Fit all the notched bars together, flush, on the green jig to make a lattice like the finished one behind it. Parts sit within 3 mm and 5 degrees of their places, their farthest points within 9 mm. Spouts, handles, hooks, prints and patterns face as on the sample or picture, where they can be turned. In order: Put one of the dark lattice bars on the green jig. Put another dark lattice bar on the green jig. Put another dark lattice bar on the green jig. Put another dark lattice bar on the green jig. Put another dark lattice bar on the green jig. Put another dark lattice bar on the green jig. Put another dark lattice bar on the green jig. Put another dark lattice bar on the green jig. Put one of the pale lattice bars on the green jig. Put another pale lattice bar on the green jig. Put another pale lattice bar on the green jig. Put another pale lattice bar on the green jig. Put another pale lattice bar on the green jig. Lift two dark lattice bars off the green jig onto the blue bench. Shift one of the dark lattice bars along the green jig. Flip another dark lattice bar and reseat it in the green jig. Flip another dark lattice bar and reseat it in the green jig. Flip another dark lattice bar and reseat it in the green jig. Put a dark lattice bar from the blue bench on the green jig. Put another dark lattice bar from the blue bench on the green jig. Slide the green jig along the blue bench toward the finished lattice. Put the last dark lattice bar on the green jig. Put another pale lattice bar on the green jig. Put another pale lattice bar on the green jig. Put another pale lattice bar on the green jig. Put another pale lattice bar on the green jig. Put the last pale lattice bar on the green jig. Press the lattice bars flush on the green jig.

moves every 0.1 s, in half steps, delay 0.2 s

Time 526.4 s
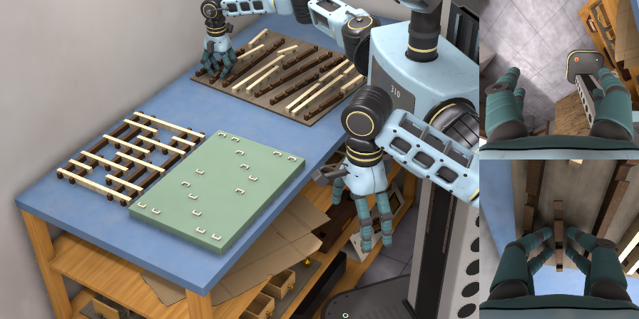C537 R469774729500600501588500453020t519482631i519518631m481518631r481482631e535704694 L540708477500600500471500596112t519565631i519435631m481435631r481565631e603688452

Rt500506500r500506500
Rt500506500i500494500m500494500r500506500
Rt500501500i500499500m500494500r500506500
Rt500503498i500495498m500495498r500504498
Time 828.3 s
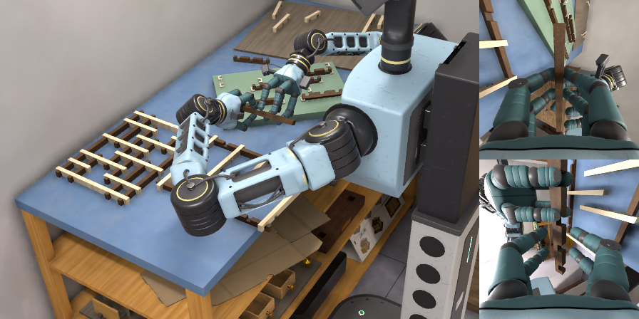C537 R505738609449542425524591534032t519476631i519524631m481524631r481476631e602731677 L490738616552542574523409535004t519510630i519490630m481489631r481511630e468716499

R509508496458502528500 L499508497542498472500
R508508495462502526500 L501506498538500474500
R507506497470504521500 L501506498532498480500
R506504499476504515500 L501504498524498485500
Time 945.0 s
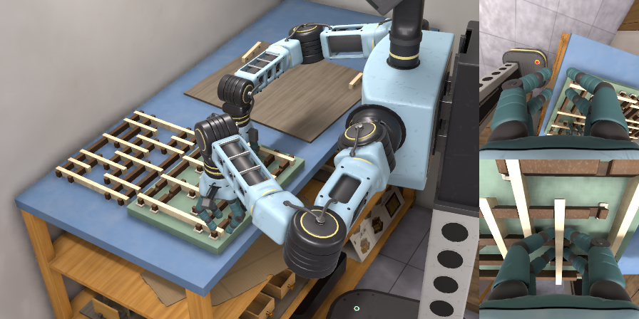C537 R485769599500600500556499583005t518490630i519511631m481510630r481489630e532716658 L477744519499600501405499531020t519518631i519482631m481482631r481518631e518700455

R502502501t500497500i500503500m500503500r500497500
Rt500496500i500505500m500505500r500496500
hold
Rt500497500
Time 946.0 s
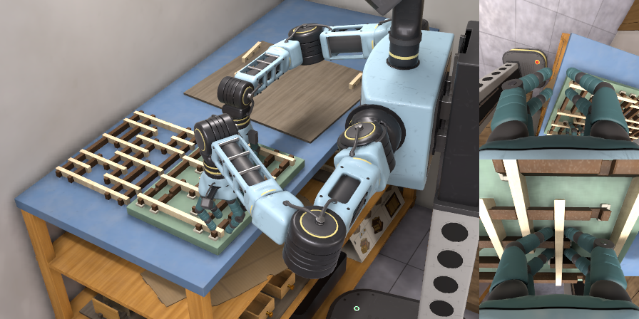C537 R484770599500600501556499583016t518483630i519515630m481516630r481484630e532717658 L476744519500600501405499531020t519518631i519482631m481482631r481518631e518700455

R506460506500502500500t500500501i500501500r500499500
R517464518500510500500i500499500m500501501
R531474534500518500500t500499501i500499500r500498501
R550484558498528499500t500499500
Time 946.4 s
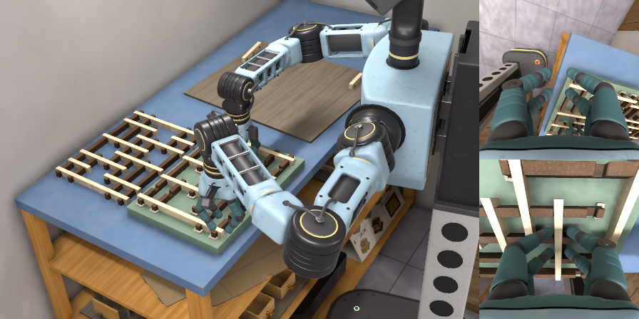C537 R485766599500600500556499583019t518484631i519519631m481517630r481484630e532715658 L476744519500600501405499531020t519518631i519482631m481482631r481518631e518700455

R568492579498536499500
R584496599498542499500
R594500610501546498500
R600500619501548498500
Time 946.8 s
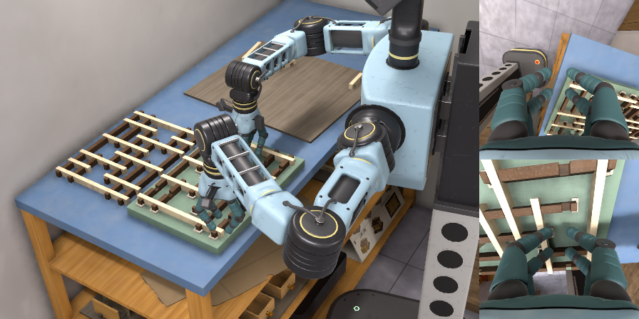C537 R491763606500600500566500575019t518482631i519518631m481518631r481482631e537715667 L476744519500600501405499531020t519518631i519482631m481482631r481518631e518700455

R603500621501550498500
R605500622501550498500
R604500623501552498500
R605500622501550498500
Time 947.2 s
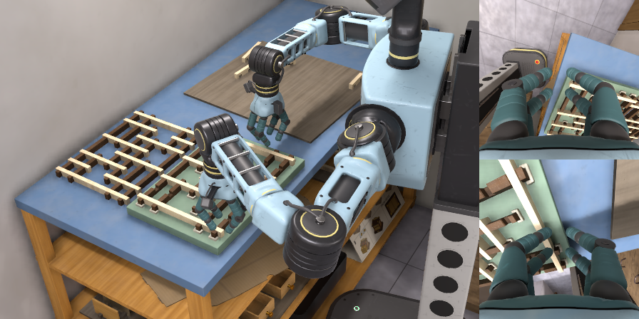C537 R505763623500600500582501557020t518482631i519518631m481518631r481482631e553715682 L476744519500600501405499531020t519518631i519482631m481482631r481518631e518700455

R604500623501550498500
R605500622501550498500
R604500623501550498500
R605500622499550497500
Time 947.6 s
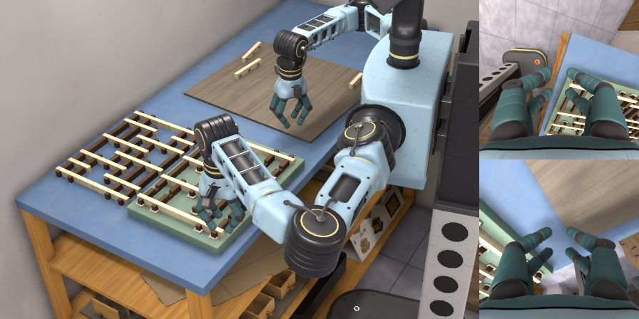C537 R521763642499600500595501533020t518482631i519518631m481518631r481482631e578712693 L477744519500600501405499531020t519518631i519482631m481482631r481518631e518700455

R604498623501550498500
R604498623501552498500
R604498623501550498500e647442445
R605498622501550498500
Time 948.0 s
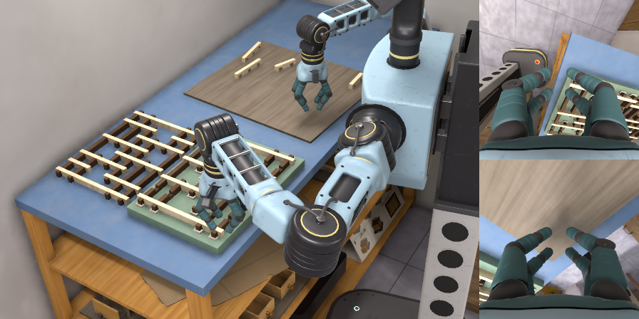C537 R537763661500600499600500506020t518482631i519518631m481518631r481482631e606704693 L477744519500600501405499531020t519518631i519482631m481482631r481518631e518700455

R603498621501550498500
R599500616501550498500
R592502609501550498500
R582508595503546499500
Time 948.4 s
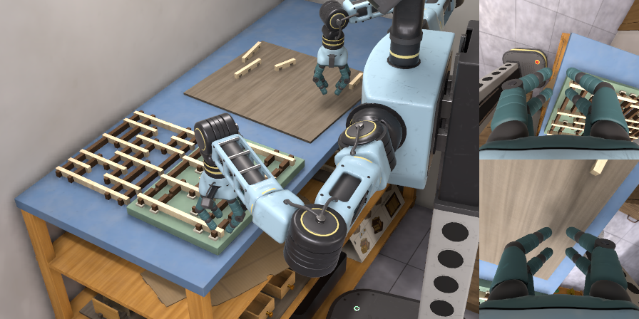C537 R553763680500600499598500479020t518482631i519518631m481518631r481482631e628695684 L477744519500600501405499531020t519518631i519482631m481482631r481518631e518700455

R570514580503540499500
R554518561503532499500e521494478
R540518545501524498500e516500486
R525514528
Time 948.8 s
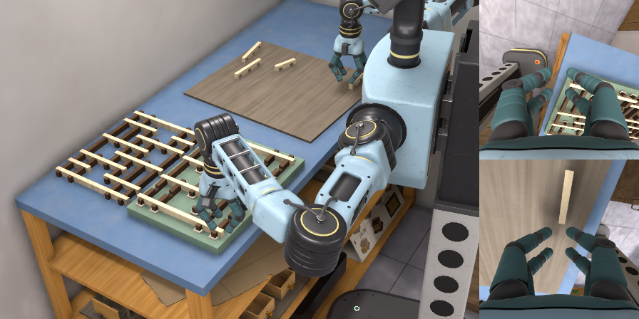C537 R566764696500600500589500455020t518482631i519518631m481518631r481482631e637690676 L477744519500600501405499531020t519518631i519482631m481482631r481518631e518700455

R514508516500508500500
hold
hold
hold
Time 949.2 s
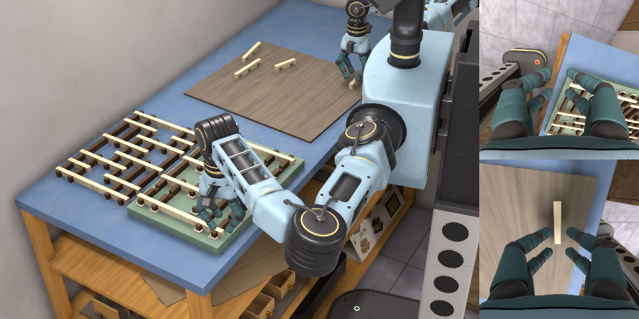C537 R571766702500600500584500446020t518482631i519518631m481518631r481482631e639690675 L477744519499600501405499531020t519518631i519482631m481482631r481518631e518700455

hold
R501500498
hold
R500500496
R500500496
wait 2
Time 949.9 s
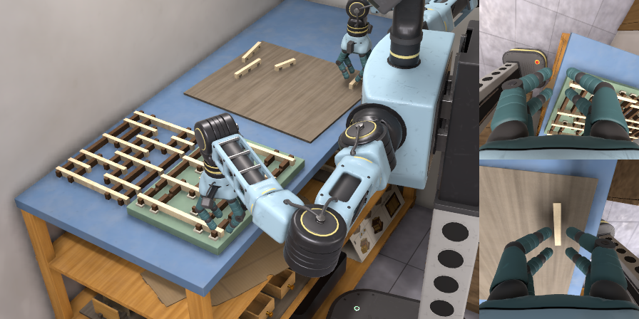C537 R571766702500600500584500445020t518482631i519518631m481518631r481482631e639690675 L477744519499600501405499531020t519518631i519482631m481482631r481518631e518700455

hold
R498510499
R496522500
R497532501503502499500
R498536499
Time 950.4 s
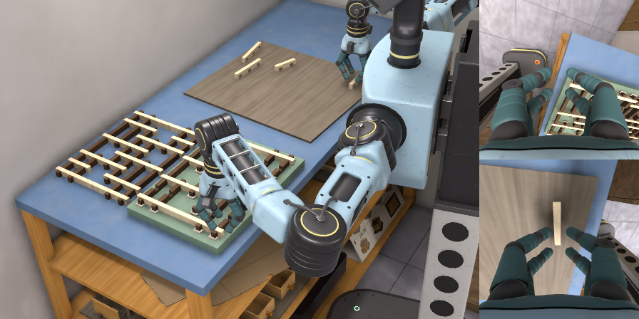C537 R571767702500600500584500445020t518482631i519518631m481518631r481482631e639690675 L477744519499600501405499531020t519518631i519482631m481482631r481518631e518700455

R501530498
R501522498500500500500
R503514499
hold
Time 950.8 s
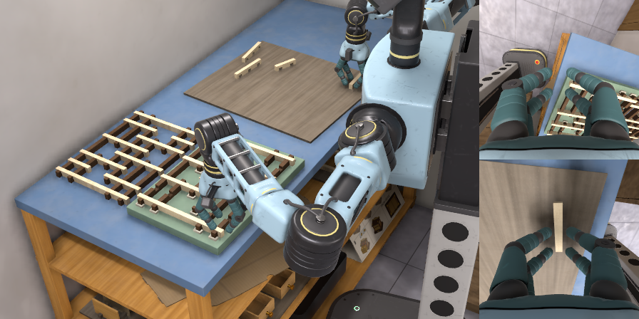C537 R570772702500600501583500445020t518482631i519518631m481518631r481482631e637691676 L477744519499600501405499531020t519518631i519482631m481482631r481518631e518700455

hold
Rt500505500i500495500m500494500r500506500
hold
Rt500505500i500494500
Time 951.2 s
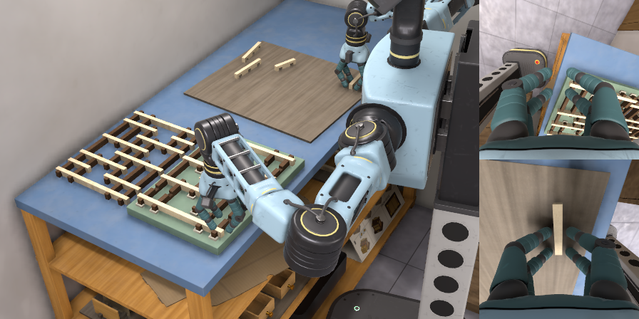C537 R570774702501600500583500445019t518482631i519518631m481518631r481482631e637691677 L477744519499600501405499531020t519518631i519482631m481482631r481518631e518700455

Rt500505500i500494500m500494500r500506500
Rt500505500i500494500m500497500r500503500
Rt500503499i500495498m500495498r500505498
Rt500507496i500488494m500487494r500512494
Rt500512494i500481490m500481490r500519490
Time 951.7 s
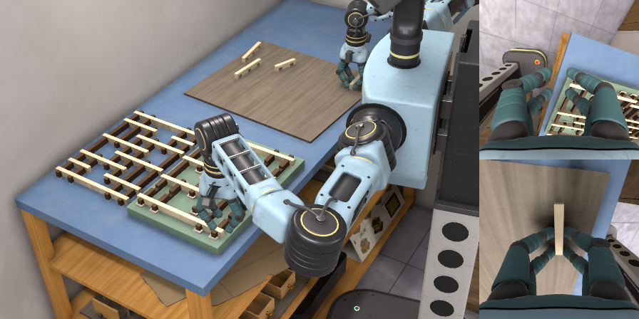C537 R570774702501600500583500445009t518488632i519513632m481512632r481487632e637691677 L477744519499600501405499531020t519518631i519482631m481482631r481518631e518700455

R500498500t500512494i500481490m500480490r500520490
R501490498r500519491
R501478498
R498458496500498500500
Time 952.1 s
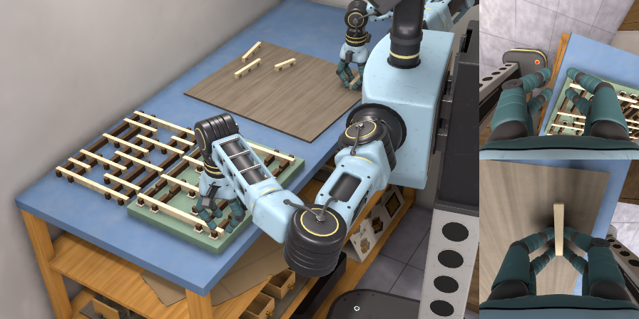C537 R570774702501600500583500445006t518489631i519511631m481511631r481489631e637691677 L477744519499600501405499531020t519518631i519482631m481482631r481518631e518700455

R494442491500496500500
R481438478500486500500
R467442460500478500500
R444458436500466500500e479516522
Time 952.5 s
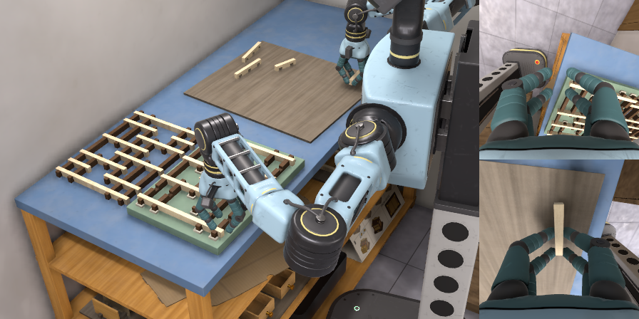C537 R570769701500600500584500445006t518489630i519511631m481511631r481489631e637690676 L477744519499600501405499531020t519518631i519482631m481482631r481518631e518700455

R426472415500458500500
R414486397500452500500
R409494387500450500500
R407498379499448502500
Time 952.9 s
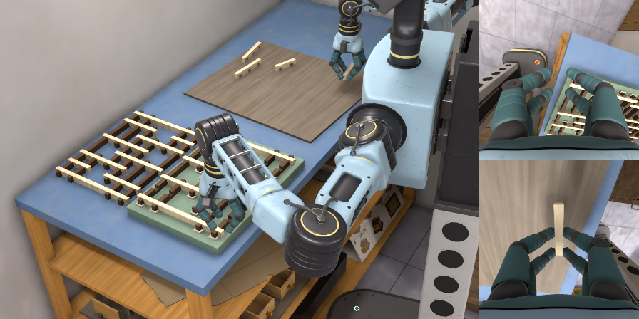C537 R562761693501600501591500459006t518489630i519511631m481511631r481489631e635691678 L477744519499600501405499531020t519518631i519482631m481482631r481518631e518700455

R407500374497448501500
R409500371497448501500
R412500367497448501500
R415500365499448502500
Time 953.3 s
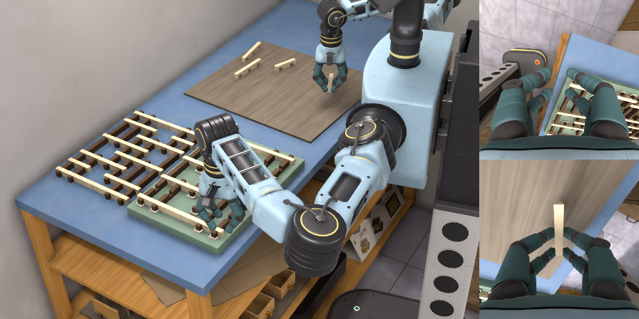C537 R548760676501600501599499485006t518489630i519511631m481511631r481489631e622697688 L477744519499600501405499531020t519518631i519482631m481482631r481518631e518700455

R419498363499448502500e332556521
R423498360499448502500
R426498360499448502500
R429500359499446502500
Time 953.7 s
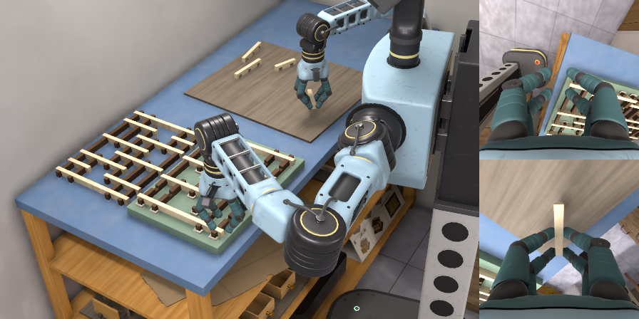C537 R534761655501600501599499513006t518489630i519511631m481511631r481489631e598706695 L477744519499600501405499531020t519518631i519482631m481482631r481518631e518700455

R432500357499446502500
R438500356499448502500
R441500355497448501500
R446500358497448501500
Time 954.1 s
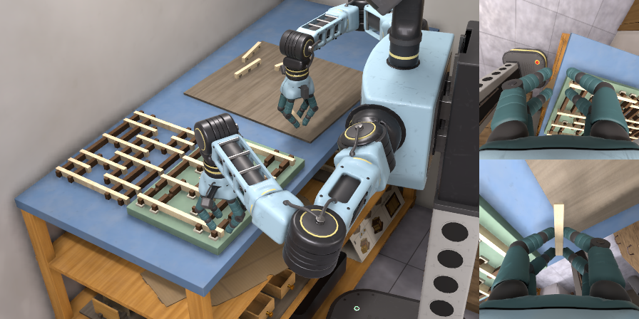C537 R522761634501600501591499541006t518489630i519511631m481511631r481489631e570713691 L476744519499600501405499531020t519518631i519482631m481482631r481518631e518700455

R452502367499448502500
R461506383499452502500
R468510401499456502500
R478516424499464502500
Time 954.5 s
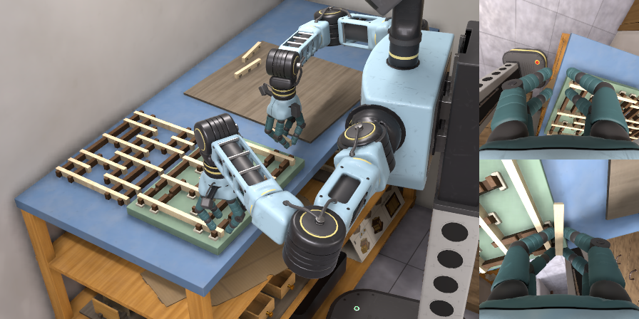C537 R513761612501600501576499564006t518489630i519511631m481511631r481489631e548716678 L476744519499600501405499531020t519518631i519482631m481482631r481518631e518700455

R484516447499474502500
R490514467497484501500
hold
R499504494497496501500
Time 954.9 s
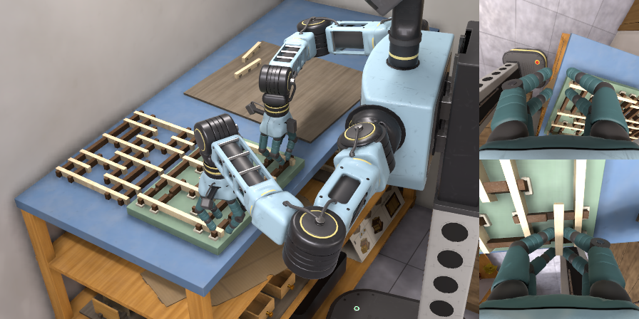C537 R508763598501600502561498579006t518489630i519511631m481511631r481489631e538717667 L476744518499600501405499531020t519518631i519482631m481482631r481518631e518700455

R501502498
hold
hold
hold
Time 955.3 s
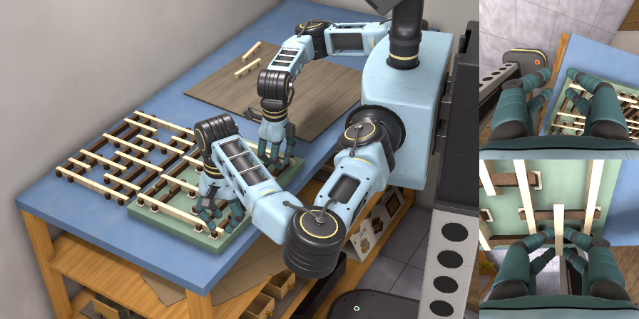C537 R507764596501600500558499581006t518489630i519511631m481511631r481489631e537717665 L476744519500600501405499531020t519518631i519482631m481482631r481518631e518700455

hold
hold
R502498504
R504498505
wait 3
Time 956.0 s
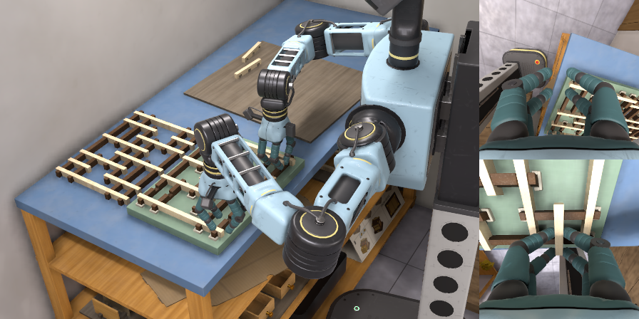C537 R507764596500600500558500581006t518489630i519511631m481511631r481489631e537718665 L476744519500600501405499531020t519518631i519482631m481482631r481518631e518700455

hold
R506498499502498501500t500517491i500473484m500472483r500527484
R508498498t500522488i500467478m500466477r500534478
R508500498i500466477m500466476r500534477
R506504499500498500500
R503508499
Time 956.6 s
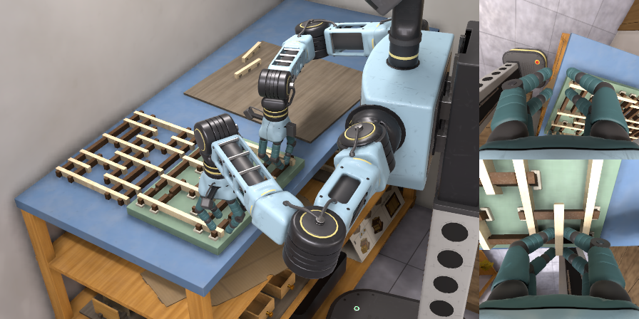C537 R508764596500600501557499582005t518489630i519511631m481511631r481489631e537717665 L476744519500600501405499531020t519518631i519482631m481482631r481518631e518700455

R502510501
R502512501
R503512502
R503514502
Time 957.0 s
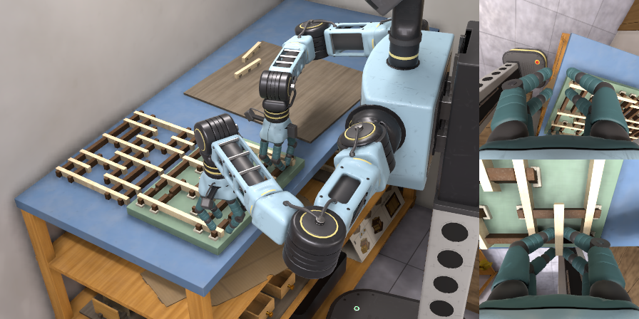C537 R508765596500600501557499582005t518489630i519511631m481510631r481489631e537718665 L476744519500600501405499531020t519518631i519482631m481482631r481518631e518700455

R503514502
R502516501
R502518501
R502520501
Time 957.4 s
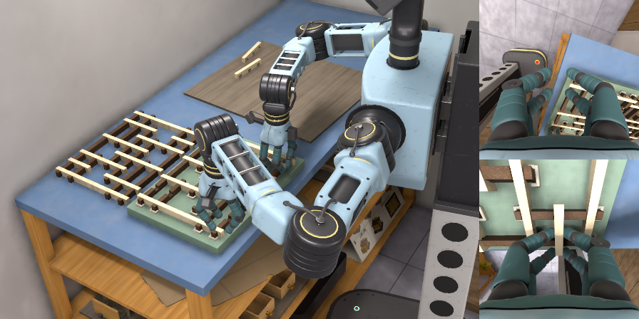C537 R508767596500600501557499582005t518489630i519511631m481510631r481489631e537719665 L476744519500600501405499531020t519518631i519482631m481482631r481518631e518700455

R502520501t500517492i500473484m500473484r500527484
R502512501t500506498i500490496m500490496r500510496
R502504501t500499500i500501500m500501500r500499500
Rt500497500i500503500m500503500r500497500
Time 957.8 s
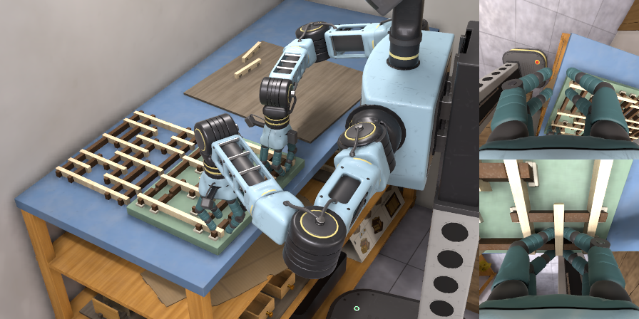C537 R508769596500600501557499582005t518489630i519511631m481510631r481489631e537720665 L477744519499600501405499531020t519518631i519482631m481482631r481518631e518700455

Rt500495500i500504500m500504500r500495500
hold
Rt500498500i500503500m500503500
Ri500503500m500503500r500497500
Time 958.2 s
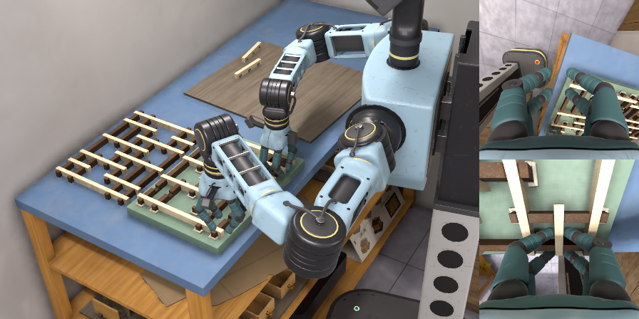C537 R508770596500600501557499582011t518486630i519513631m481513631r481486631e537720665 L476744519500600501405499531020t519518631i519482631m481482631r481518631e518700455

Ri500503500m500503500
R503498502i500503500m500503500
R503490502r500498501
R503478502
R503464502500502500500
